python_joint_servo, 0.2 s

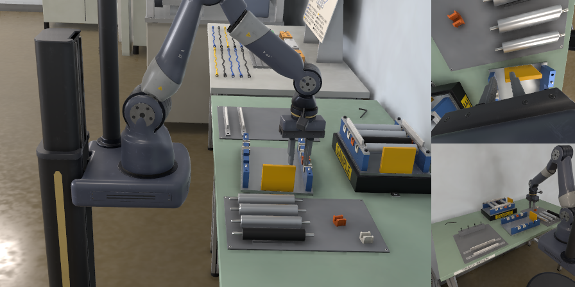R joints 8 30 96 1 54 76, 464 -58 109, 0 1 -100, -100 -8 0, 30. Torso joints 523. Base. Camera 181 -1448 756, 4 92 -40, 100 -3 4
arm.servo_j([0.147, 0.521, 1.681, 0.011, 0.944, 1.334])
arm.gripper.move(0.030)
torso.move(0.523)
base.move(0.000, 0.000, 0.000)

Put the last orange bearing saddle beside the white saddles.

arm.servo_j([0.234, 0.598, 1.558, -0.002, 0.982, 1.214])
